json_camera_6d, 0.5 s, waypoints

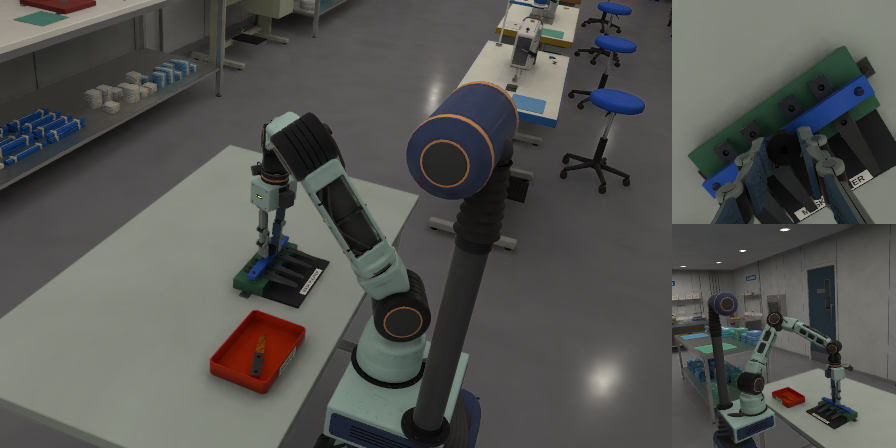R -159 52 1630, -11 85 52, 63 -34 70, 30. Base. Camera 1828, 12 -85 -51
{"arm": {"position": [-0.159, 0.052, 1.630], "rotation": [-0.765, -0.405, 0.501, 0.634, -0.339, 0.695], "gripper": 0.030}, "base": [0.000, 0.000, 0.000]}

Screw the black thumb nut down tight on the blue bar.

{"arm": {"position": [-0.159, 0.052, 1.629], "rotation": [-0.702, -0.428, 0.569, 0.705, -0.301, 0.643], "gripper": 0.040}, "base": [0.000, 0.000, 0.000]}
